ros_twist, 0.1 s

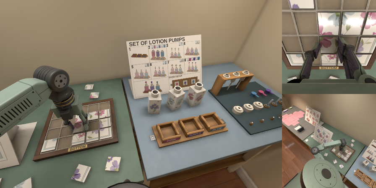R 610 167 35, 0 0 -100, 1 -100 0, 48. Base. Camera 237 -19 511, 72 -17 -68, -23 -97 0

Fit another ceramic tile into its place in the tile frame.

twist: {linear: {x: 0.000, y: 0.000, z: 0.000}, angular: {x: 0.00, y: 0.00, z: 0.00}}
gripper: {position: 0.063}
cmd_vel: {linear: {x: 0.000, y: 0.000}, angular: {z: 0.00}}
